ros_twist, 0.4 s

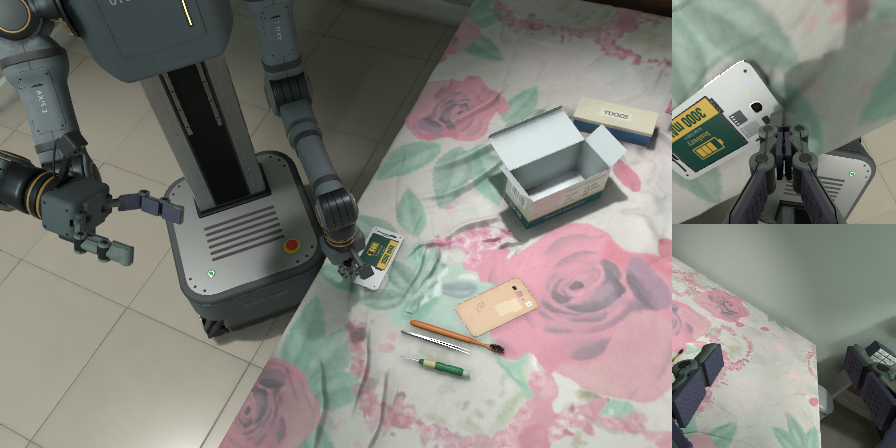R 634 -60 560, 63 76 -13, 71 -50 50, 106. L 463 200 27, 0 0 -100, 23 -97 0, 0. Camera 1153 73 1204, -57 10 -82, 32 94 -11

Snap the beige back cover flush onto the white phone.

right_twist: {linear: {x: 0.000, y: 0.000, z: 0.000}, angular: {x: 0.00, y: 0.00, z: 0.00}}
right_gripper: {position: 0.106}
left_twist: {linear: {x: -0.002, y: 0.001, z: 0.010}, angular: {x: 0.00, y: -0.02, z: 1.37}}
left_gripper: {position: 0.001}
